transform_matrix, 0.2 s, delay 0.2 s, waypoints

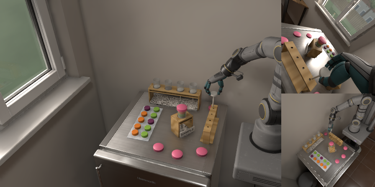R 321 -168 175, 0 0 -100, 97 25 0, 30, tips 13 18 104, 18 59 105, 4 60 105. Base. Camera 177 933 906, 37 -75 -55, -92 -39 -8
matrix: -0.251 0.968 -0.001 0.321 0.968 0.251 -0.002 -0.168 -0.002 -0.002 -1.000 0.175; gripper: 0.030; thumb: 0.013 0.018 0.104; index: 0.018 0.059 0.105; middle: 0.004 0.060 0.105
base: 0.000 0.000 0.000

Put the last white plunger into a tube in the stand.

matrix: -0.255 0.967 0.000 0.352 0.967 0.255 -0.002 -0.194 -0.002 -0.001 -1.000 0.222; gripper: 0.015; thumb: 0.014 0.033 0.100; index: 0.017 0.049 0.103; middle: 0.004 0.055 0.104
